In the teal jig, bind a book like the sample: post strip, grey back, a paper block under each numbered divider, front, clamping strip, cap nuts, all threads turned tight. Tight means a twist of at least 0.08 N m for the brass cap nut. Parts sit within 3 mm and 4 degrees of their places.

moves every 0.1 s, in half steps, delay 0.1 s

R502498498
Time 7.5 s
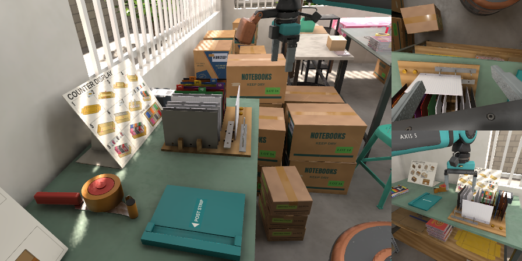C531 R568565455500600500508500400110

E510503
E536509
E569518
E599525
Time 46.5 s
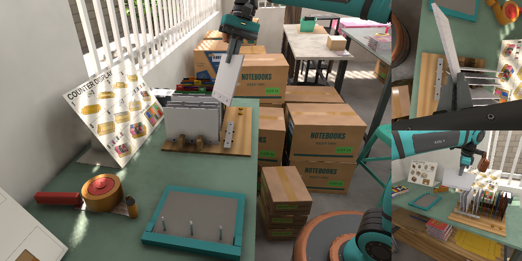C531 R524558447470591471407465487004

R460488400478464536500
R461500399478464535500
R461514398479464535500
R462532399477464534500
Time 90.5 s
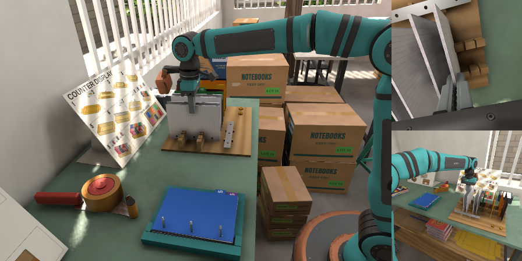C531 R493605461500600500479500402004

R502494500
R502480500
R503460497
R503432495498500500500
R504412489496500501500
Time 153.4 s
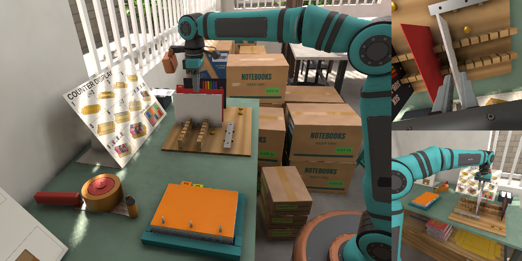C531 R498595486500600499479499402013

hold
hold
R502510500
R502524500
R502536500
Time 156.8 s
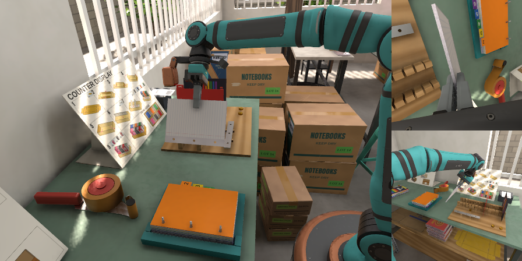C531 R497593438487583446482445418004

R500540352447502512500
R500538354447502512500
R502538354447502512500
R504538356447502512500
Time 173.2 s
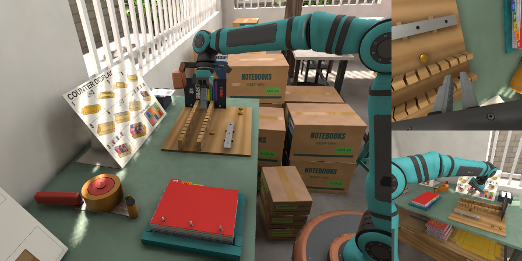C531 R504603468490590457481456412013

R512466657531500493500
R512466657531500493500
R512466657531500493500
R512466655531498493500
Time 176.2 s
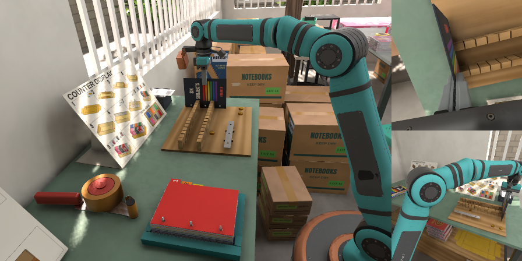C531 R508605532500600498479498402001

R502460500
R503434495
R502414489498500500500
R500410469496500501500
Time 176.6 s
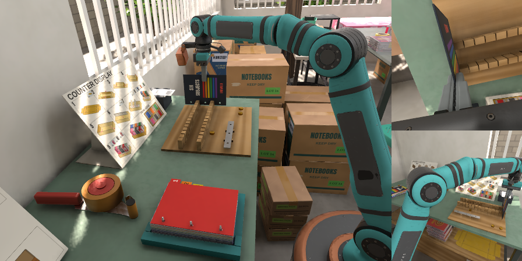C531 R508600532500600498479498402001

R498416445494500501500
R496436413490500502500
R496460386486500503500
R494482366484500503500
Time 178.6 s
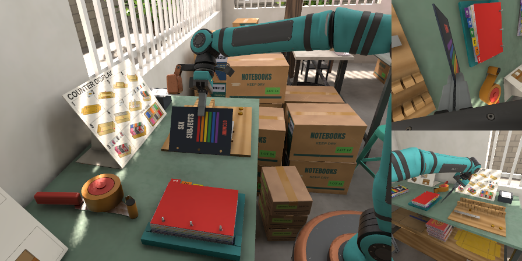C531 R500597427486577438484437424001

R493532352447502511500
R491532355447502511500
R490532355448502514500
R491532357450502513500
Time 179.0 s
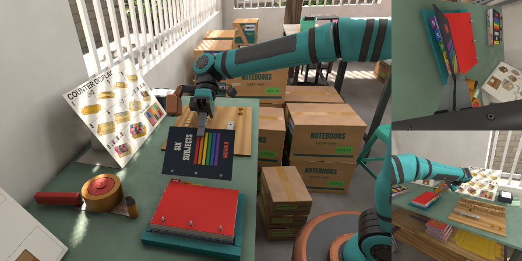C531 R499602405482557420488418445001

R491532361449502511500
R494536372453502510500
R494540391459502509500
R496542419469502507500
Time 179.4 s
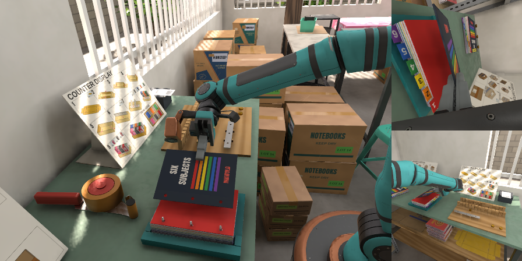C531 R498607386479536409492407464001

R497540443479500505500
R499528467
hold
hold
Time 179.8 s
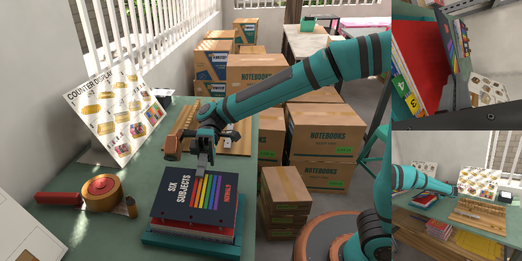C531 R497613377478525406494403475001

hold
hold
R502502500
R501504498498502500500
R501508498
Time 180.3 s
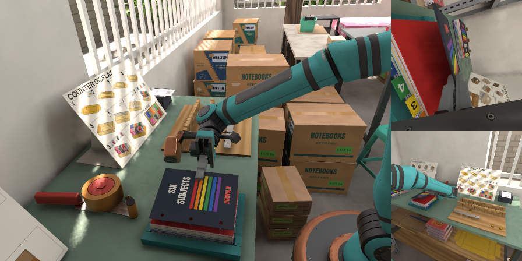C531 R497613377478525406494403476001

R501512498
R501514498
R502514500
R502514500
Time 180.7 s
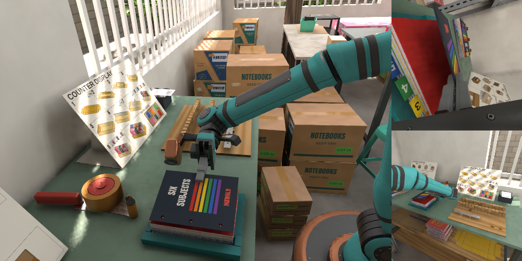C531 R497615377477524406494403477001

R502512500
hold
hold
hold
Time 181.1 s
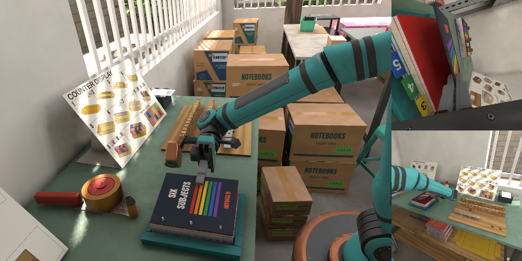C531 R497618377477524406494403477001

hold
R501498498500500502534
hold
hold
R502498500500500500500
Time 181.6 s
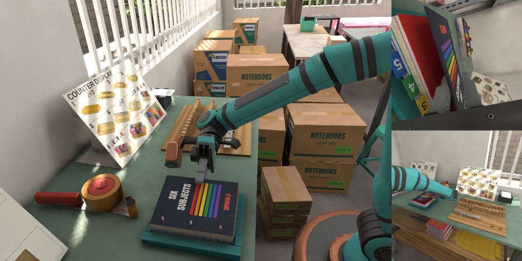C531 R497618377477524406495403477030

R502498502504500499500
R504498507510500498500
R505498513518500496500
R507500519525500494500
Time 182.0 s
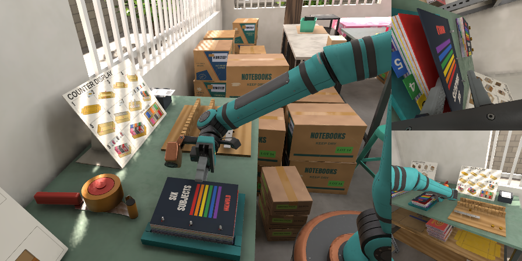C531 R497618377477525406494403475035

R507500523529500493500
R508500525531500493500
R508502525531500493500
R507500523529500493500
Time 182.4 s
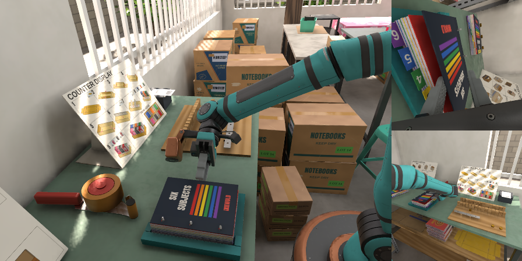C531 R498618381479539410491408462035

R507498523523504494500
R510496526519508491500
R513494538513518487500
R517490549514524482500
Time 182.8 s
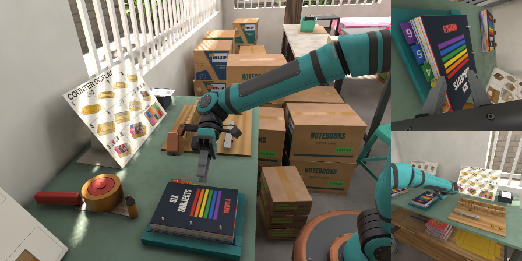C531 R499619385479551417487414450035

R522488560515532479500
R525486570517536475500
R526486574517538473500
R526486579518540473500
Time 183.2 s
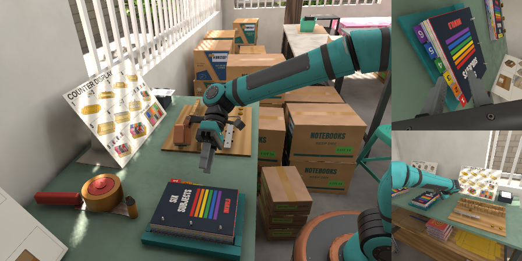C531 R501617393473560424471420448035

R528486579519540473500
R528486580520542472500
R530486581519540472500
R529486581519540473500
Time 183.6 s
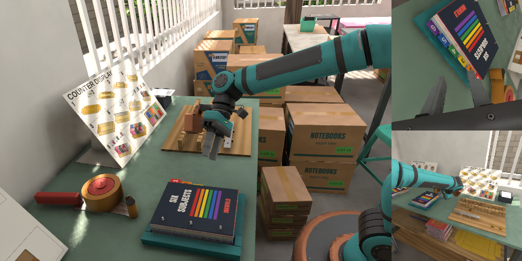C531 R505616406468570437448431449035

R530488581520540472500
R530492580520540472500
R530496581520542472500
R532504579518540471500
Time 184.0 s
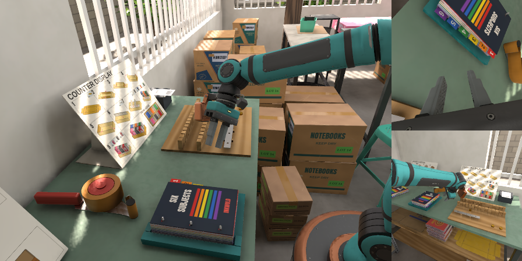C531 R509614418467581451429445457035

R533510580518540471500
R533518580518540471500
R534522581518540471500
R534524579519540471500
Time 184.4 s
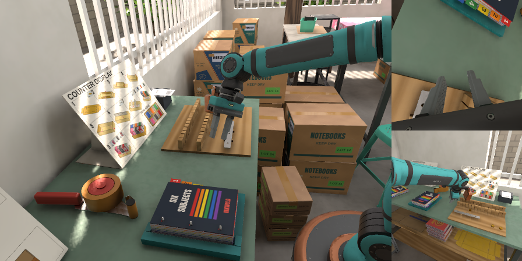C531 R514615431471589466413460470035

R533524580519540471500
R535524579519540472500
R536524581519540472500
R536524580519540473500
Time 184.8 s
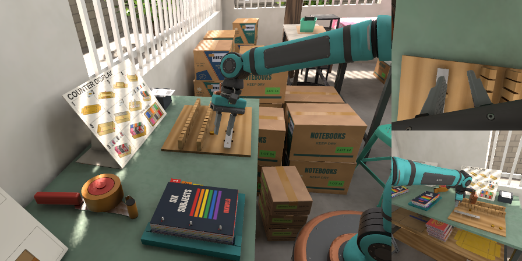C531 R519619443479596480404476487035

R535524577520540472500
R535522575518538473500
R531518566516534474500
R529514557513530479500
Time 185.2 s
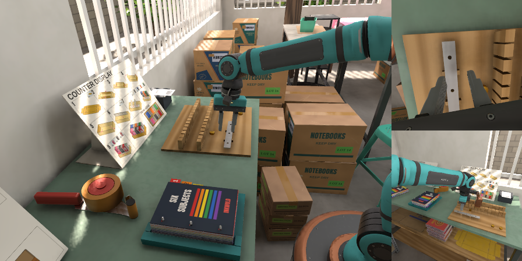C531 R524623456490599493401491507035

R520510540511522485500
R513506522
hold
hold
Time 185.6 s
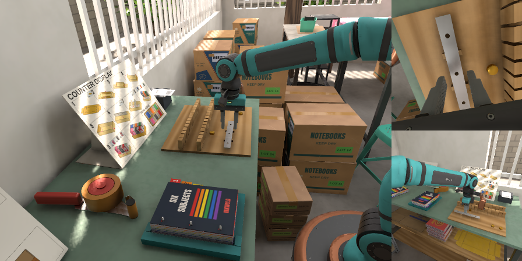C531 R528625463499600499402499520035

hold
hold
R502508500
R502518500
R502528500
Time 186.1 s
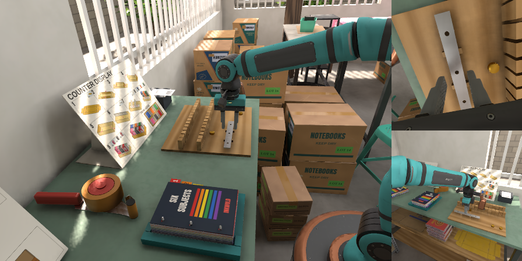C531 R528626464500600500402500521035

R502532500
R502530500
R502526498
R502518498
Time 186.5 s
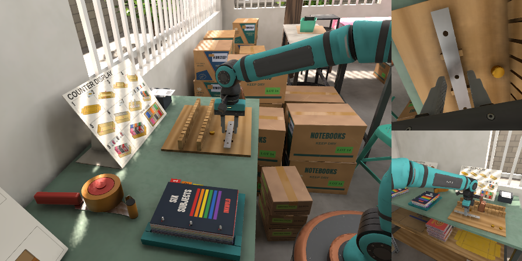C531 R528631464500600500402500521035

hold
hold
R502498500500500500465
hold
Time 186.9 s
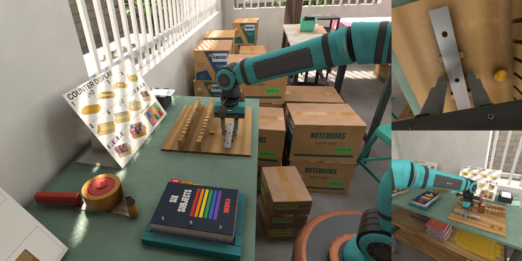C531 R528633464500600500402500521035

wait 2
R502496498
R500486490500496500500
R496476480500492500500
R490466461500484500500
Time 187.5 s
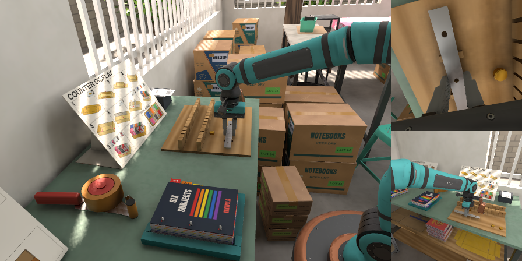C531 R528633464500600500402500520023

R483462442500476500500
R476460419500466500500
R470460399500458500500
R465462387500454500500
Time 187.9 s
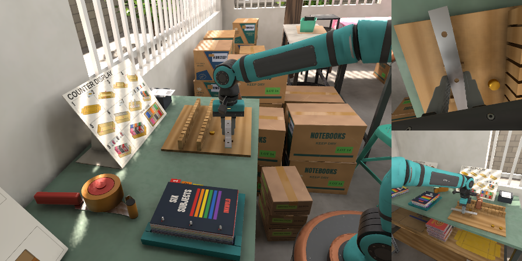C531 R525628457500600500400500509023

R462464381500452500500
R461464377500450500500
R461464376498448502500
R461464376498448502500
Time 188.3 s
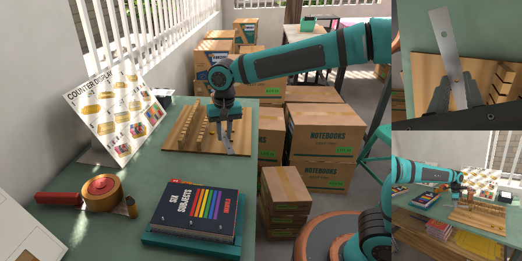C531 R519623439501600501401501484023

R461466376498448501500
R461472377500448500500
R462478376500448500500
R461486376500450500500
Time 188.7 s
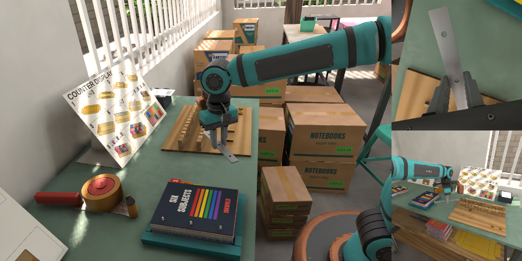C531 R513618420500600501410501457023

R462494376497450501500
R461500377497450501500
R461506378497448500500
R460510378499448502500
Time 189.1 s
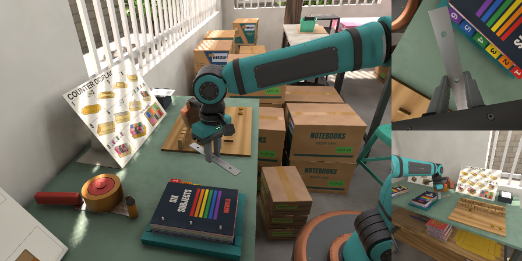C531 R506617399500600501427501432023

R461512377499448501500
R462512377498448501500
R461512376498448501500
R461512382500450500500
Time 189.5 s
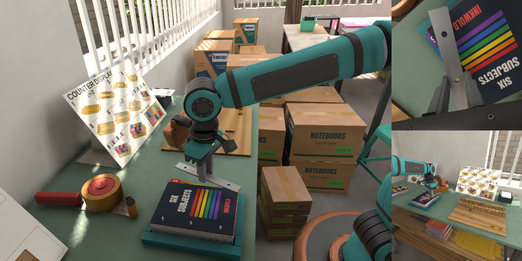C531 R501618383500600501445501416023

R464510390500454500500
R468508404498460501500
R475508422498468501500
R485504448498480501500
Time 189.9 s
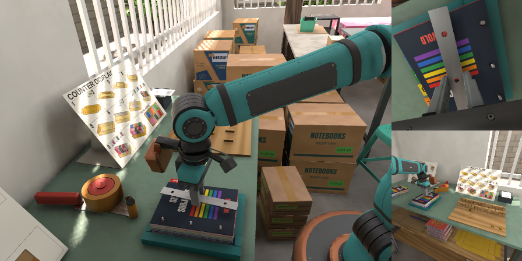C531 R495620365500600501469501405023

hold
R498498490
hold
hold
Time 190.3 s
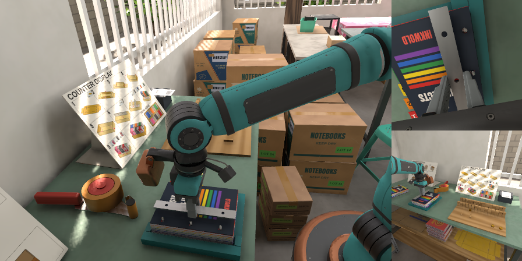C531 R493621359500600501477500403023

hold
hold
R502498501
R500498502
hold
R500498502
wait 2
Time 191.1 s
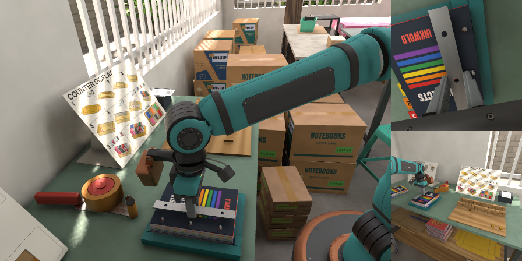C531 R493621359500600500477500403023

R501498494500498500500
R498498484
R496500474
R495500468
R493500469500500498500
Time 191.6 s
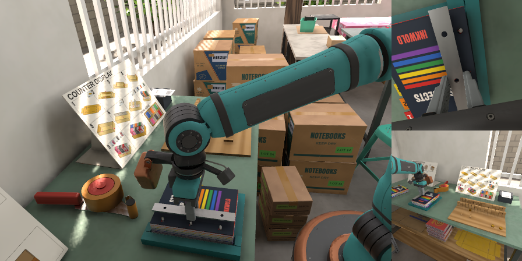C531 R492621356500600501478501403023

R494500473
R496502481
R500504490
R501506496
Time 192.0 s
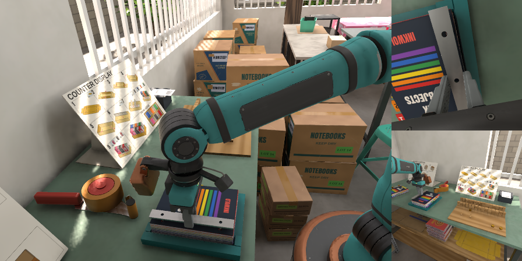C531 R491622352501600501478501403023

R502508500
R502510500
R502512502
R502512502
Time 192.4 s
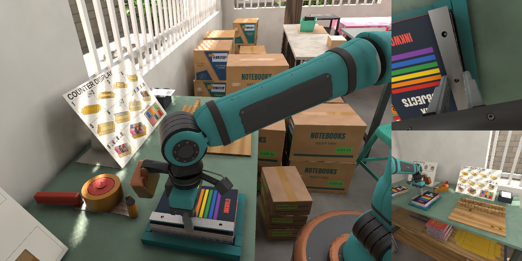C531 R491624352501600500478501403023

R502510502
hold
R500502500
hold
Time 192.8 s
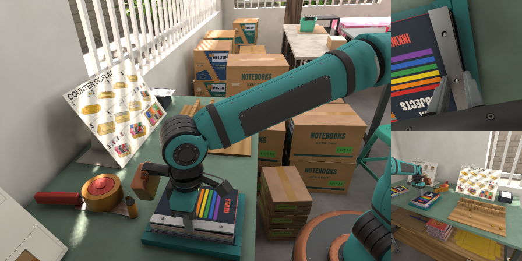C531 R491625352501600500478500403023

hold
R500500502500500502511
hold
R502500502
hold
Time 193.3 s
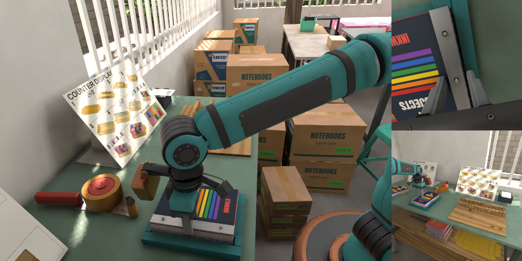C531 R491625352500600500478500403034

R503494503
R505482511
R507466529
R512452551
R516446578500498500500
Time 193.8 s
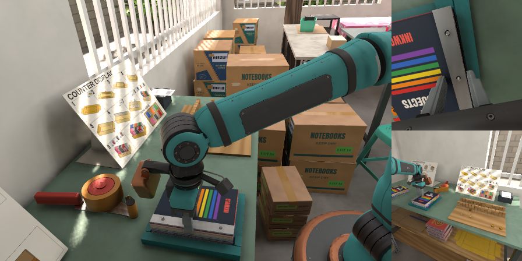C531 R491624353500600500478501403034

R520444604
R523444626
R525444638
R527442641
